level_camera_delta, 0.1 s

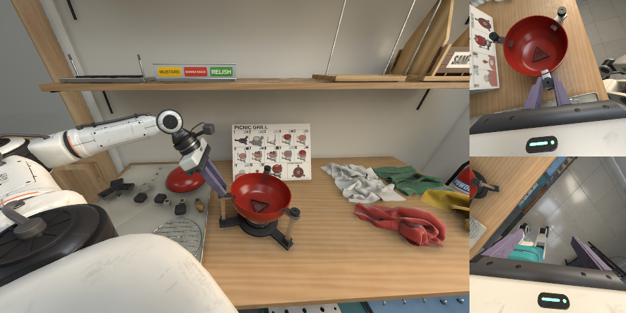R 308 123 -43, 0 100 0, 64 0 -77, 128. L -42 349 397, 49 87 -1, -4 0 -100, 27. Base. Head 50 30. Camera 1381, 0 50 87, 100 0 0

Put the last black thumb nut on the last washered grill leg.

R500500500 L500505500500500500486
